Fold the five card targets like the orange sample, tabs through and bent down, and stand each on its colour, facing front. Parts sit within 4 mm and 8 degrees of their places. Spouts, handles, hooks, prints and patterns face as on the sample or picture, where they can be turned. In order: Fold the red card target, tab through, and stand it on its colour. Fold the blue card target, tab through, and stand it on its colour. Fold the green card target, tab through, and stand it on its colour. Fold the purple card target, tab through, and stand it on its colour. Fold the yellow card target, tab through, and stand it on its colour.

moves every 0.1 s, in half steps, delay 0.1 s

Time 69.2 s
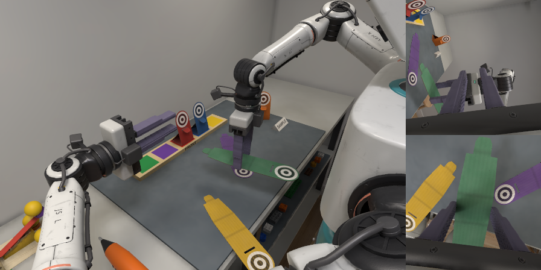C532 R524617403500600500546500589069e586528440 L478578391564499577500400499026e466578270

R438400486500522500500 L501500502500500500496
R446402488500518500500 L507500510
R457406490500514500500 L516502519
R472418493501510502500e486466467 L527502534497500499500
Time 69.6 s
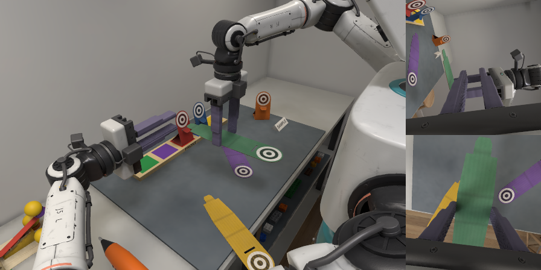C532 R511594400500600500560500580069e579520431 L479578392564499577500400499022e466579271

R483432497501506502500e494470474 L534500543
R493454499 L532500538
R498472501 L521500525
R500488500 L508500512
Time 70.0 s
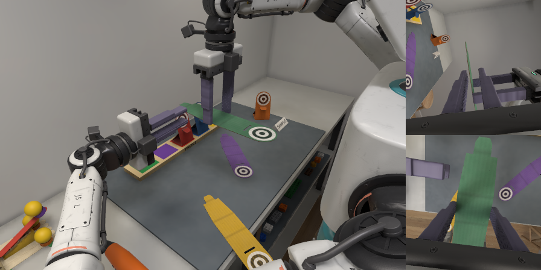C532 R506579399500600500564501577069e577514426 L486578400564500577499400500022e466579276

hold
L500500500
hold
L501500502
L506500508
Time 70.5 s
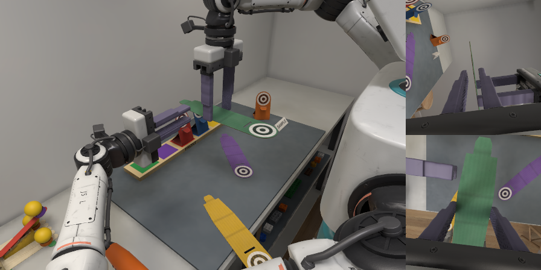C532 R506578399499600500564501577069e577513426 L487578401564500577499400500022e466580277

L516500519
L525500530501500502500
L528500535
L526500532
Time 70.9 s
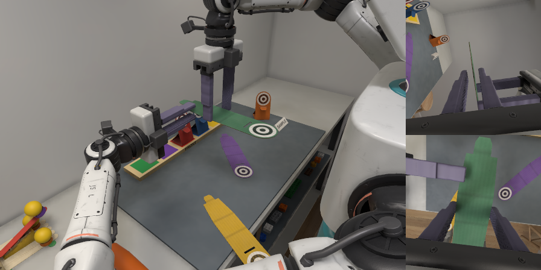C532 R506578399499600500564500577069e577513426 L491578406564500577500400500022e466580280

L519500522
L510500511
hold
hold
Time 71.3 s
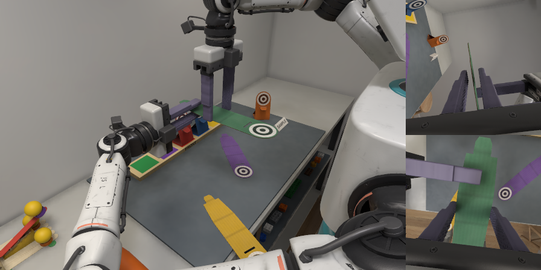C532 R506578399499600500564500577069e577513426 L494578410564500577500400500022e466581285

L500500500501500502478
hold
hold
hold
hold
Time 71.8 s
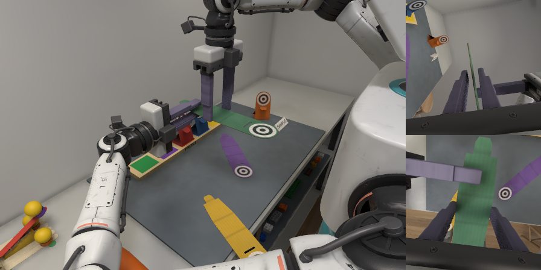C532 R506578399499600500564501577069e577513426 L494578410564500577501400499010e466581285

hold
R498500501500500500517
hold
R500500500
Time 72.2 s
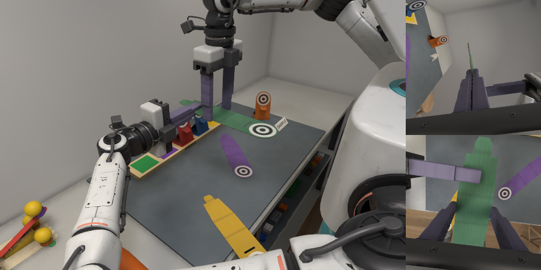C532 R506578399500600500564500577069e577513425 L494578410564500577501400499000e466580285

hold
R500500500
hold
R500496500
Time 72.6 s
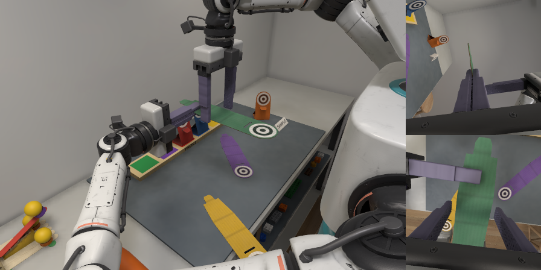C532 R506578399500600500564500577086e577513425 L495578410564500577501400499000e466581285

R500478500
R498460501500500500460 L500502500501500502500
R490452507499500498460 L500500500511500513500
R479450517499500498460 L500500500523500529500
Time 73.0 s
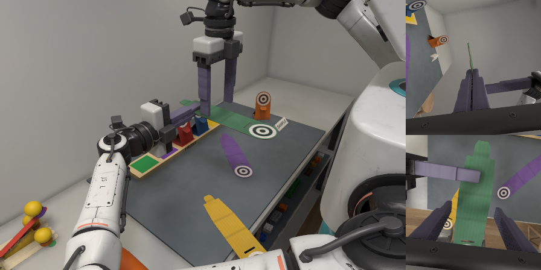C532 R506572399500600500564500577086e577512424 L495578410564500577503400498000e466581285

R461456530 L500500500539500550500
R448460540500500500460 L500500500554500565500
R447464541502500499460 L500500500560500573500
R454468538503500501460 L500500500561500575500
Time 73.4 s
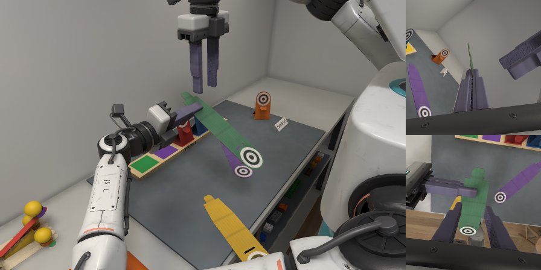C532 R497562407501600499564500577040e570512418 L494578410564500577541415466000e467585285

R460484532501500502471 L500500500555500569500e509518505
R466502530 L500500500547500557500
R470514525 L500500500535500541500
R476522518 L500500500523500529500
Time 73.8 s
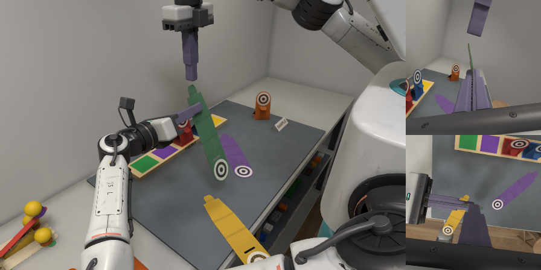C532 R489560413501600499564500577000e560515410 L495578410564500577571462441000e470589286

R487532511 L500500500512500516500
R498536501
R514522491
R524504480
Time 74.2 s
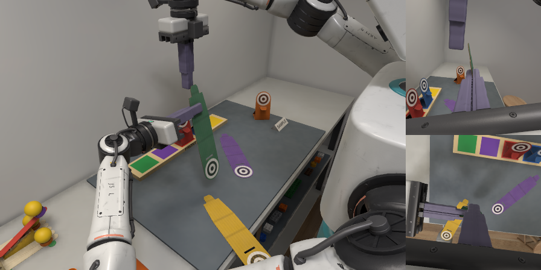C532 R487566415501600500564500577000e558519410 L494578410564500577574475438000e470591287

R528492475
R529492477
R527500478
R523506482
